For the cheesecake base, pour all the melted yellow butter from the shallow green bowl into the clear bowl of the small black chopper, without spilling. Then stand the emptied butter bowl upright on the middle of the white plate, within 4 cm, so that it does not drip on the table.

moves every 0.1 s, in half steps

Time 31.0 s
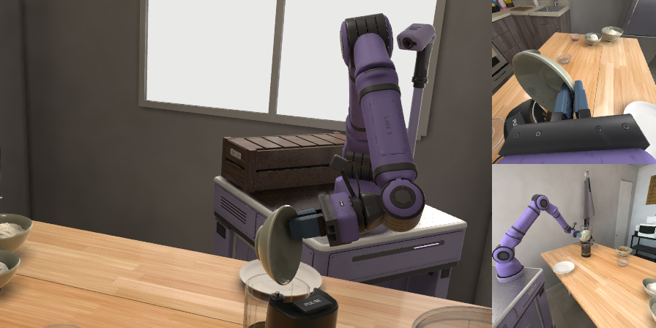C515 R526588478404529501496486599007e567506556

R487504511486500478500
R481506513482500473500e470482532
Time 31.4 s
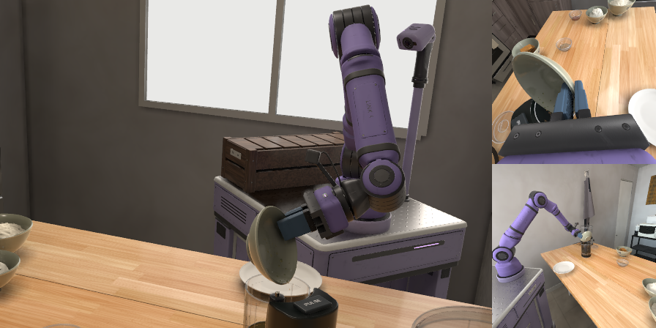C515 R522590480411546497495497600007e561502563

R485506511480500469500
R482504514480500469500
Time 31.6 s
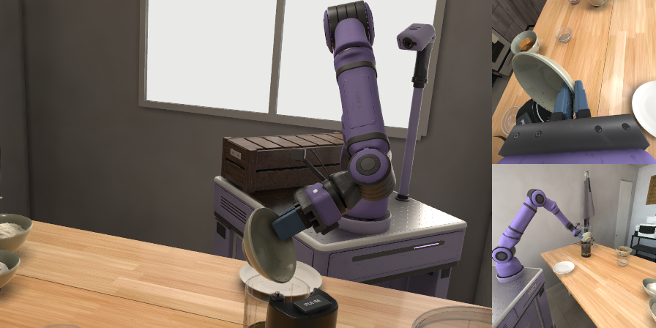C515 R520591481418556493495505600007e559499567

R485504514481500467500
R484502516481500467500
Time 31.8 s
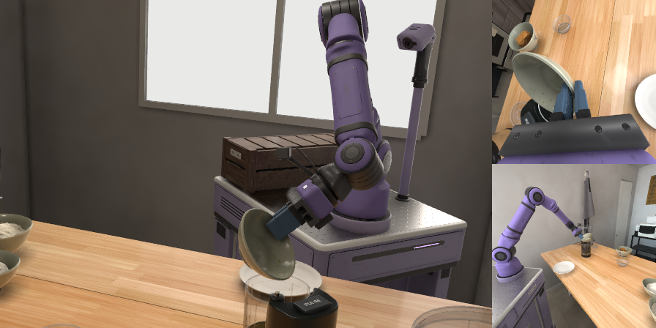C515 R519592482426566489496512599007e556497572

R486502517480500469500
R488502524480500469500e471484548
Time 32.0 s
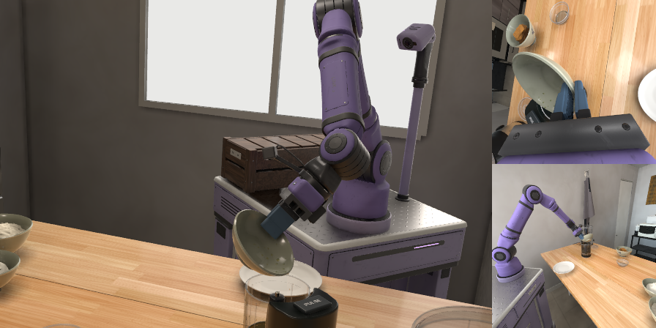C515 R517593483434574484498520598007e553495577

R494504530481498467500
R496502537483498468500
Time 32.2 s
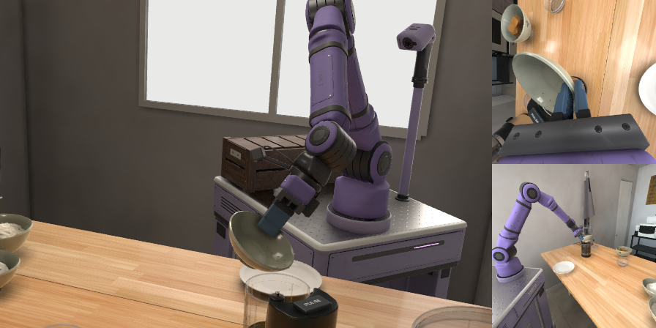C515 R516594487447581477501528596007e550493583

R500502542483498468500
R501506550483496468500
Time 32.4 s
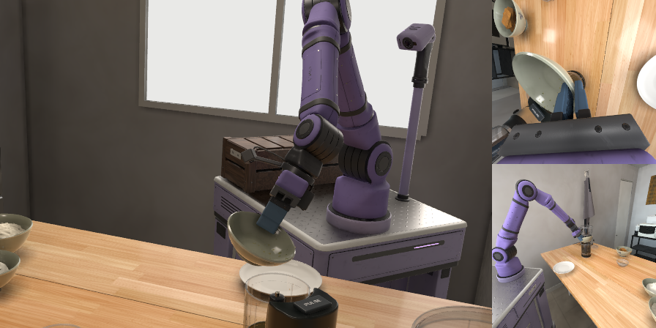C515 R516595492457586471504533594007e548491589

R503508558481492467500
R503508568483488468500
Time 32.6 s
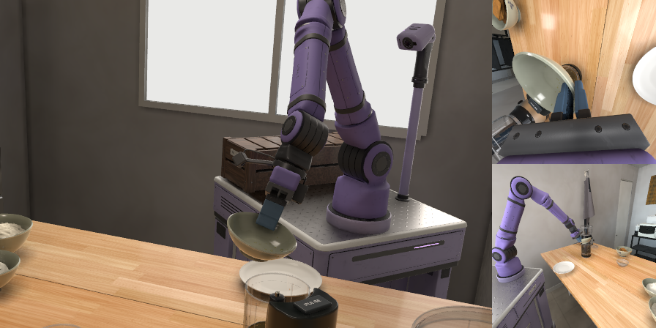C515 R516596496467588466505538592007e546489596

R503508576486486471500e468490580
R507512581488486472500e468494580
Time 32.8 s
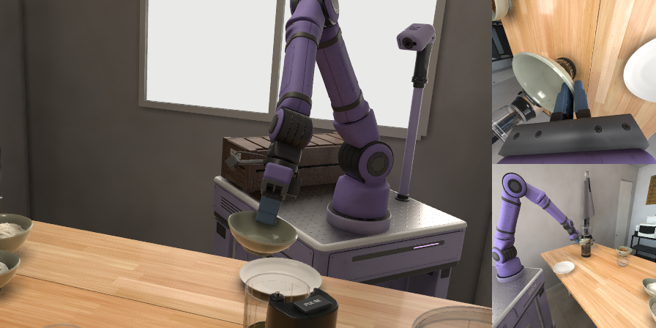C515 R517597506481589459505543590007e543488605

R511514581490484476500e465500578
R515522586494480481500e454510583
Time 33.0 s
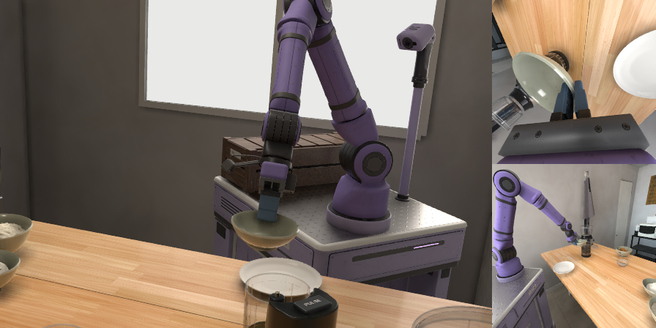C515 R517599513489589455504545589007e539488614

R519534592496478485500e443522587
R520546597497476490500e441528583
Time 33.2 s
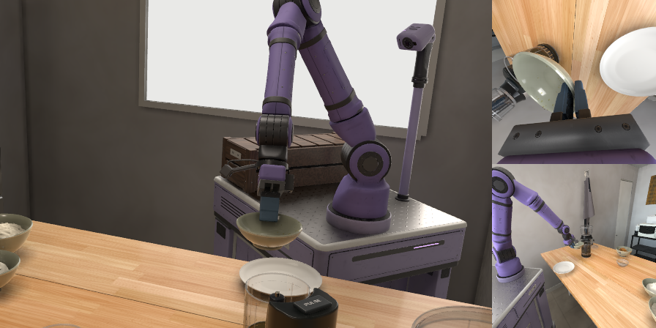C515 R519602522498589454499546589007e533490623

R521554595498476496500e449528572
R520560590500476497500e454530558
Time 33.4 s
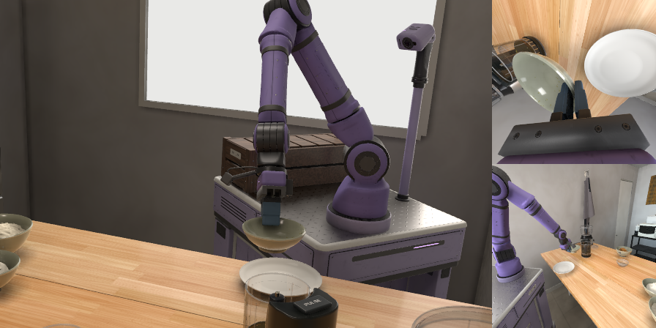C515 R522610535505588453490547587007e528493632

R518564586500476500500e456532545
R514570584500478500500e456534538
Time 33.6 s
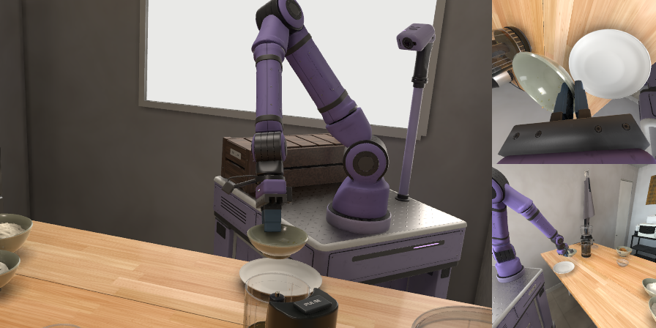C515 R523616542508588454484547587007e523496637

R516574578500478500500
R515574569500480500500
